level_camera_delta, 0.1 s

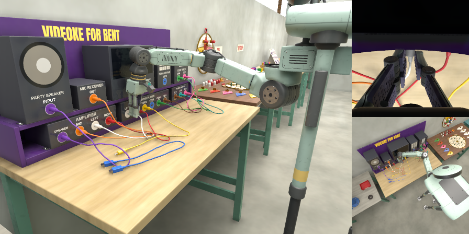R -178 301 1006, -13 99 7, 52 1 86, 13. Base. Camera 369, 0 31 95, 100 -1 0

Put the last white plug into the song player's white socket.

R493500504501500502487 B500500500
